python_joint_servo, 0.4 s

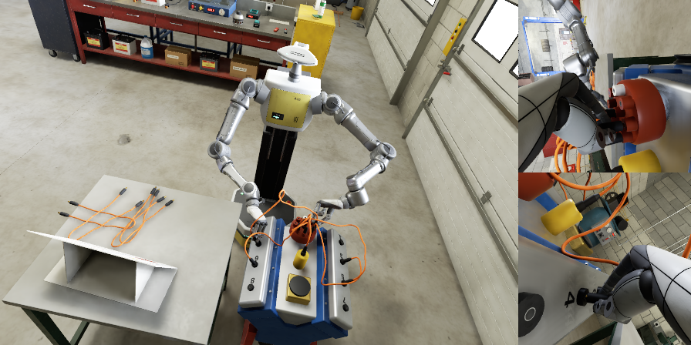R joints 39 21 -52 75 -17 -32 43, 792 -42 37, 62 -4 -78, 65 58 49, 1, tips 16 38 135, 17 63 136, 7 48 68, -12 47 60. L joints 41 62 -43 99 116 -41 -115, 685 225 111, 71 -36 -61, 43 90 -3, 2, tips 16 -37 134, 18 -62 135, 7 -49 67, -11 -47 60. Torso joints 772. Base. Camera 1643 -82 1200, -75 0 -66, -13 98 14
right.servo_j([0.685, 0.373, -0.905, 1.317, -0.292, -0.550, 0.742])
right.gripper.move(0.001)
right.move_thumb(0.016, 0.038, 0.135)
right.move_index(0.017, 0.063, 0.136)
right.move_middle(0.007, 0.048, 0.068)
right.move_ring(-0.012, 0.047, 0.060)
left.servo_j([0.708, 1.075, -0.749, 1.732, 2.022, -0.723, -2.015])
left.gripper.move(0.002)
left.move_thumb(0.016, -0.037, 0.134)
left.move_index(0.018, -0.062, 0.135)
left.move_middle(0.007, -0.049, 0.067)
left.move_ring(-0.011, -0.047, 0.060)
torso.move(0.772)
base.move(0.000, 0.000, 0.000)

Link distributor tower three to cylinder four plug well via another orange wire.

right.servo_j([0.684, 0.344, -0.899, 1.270, -0.312, -0.524, 0.750])
right.gripper.move(0.000)
right.move_thumb(0.022, 0.077, 0.116)
right.move_index(0.024, 0.026, 0.117)
left.servo_j([0.701, 1.055, -0.750, 1.703, 2.023, -0.733, -2.034])
left.gripper.move(0.000)
left.move_thumb(0.020, -0.071, 0.118)
left.move_index(0.023, -0.031, 0.118)
torso.move(0.770)
